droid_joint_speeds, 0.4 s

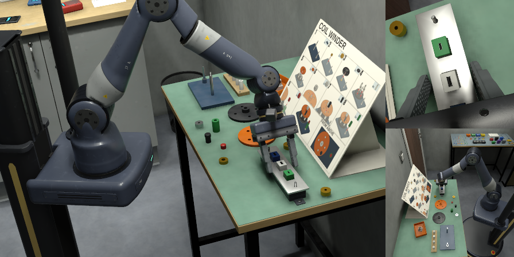R joints -8 42 88 -38 47 -83, 565 -30 43, 22 -42 -88, -89 -45 0, 59. Torso joints 494. Base. Camera 694 -1389 968, -22 84 -50, 98 19 -10

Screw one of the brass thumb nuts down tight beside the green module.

[0.00, -0.02, 0.00, 0.01, 0.02, -0.01, 0.38, 0.000, 0.000, 0.000, 0.000]
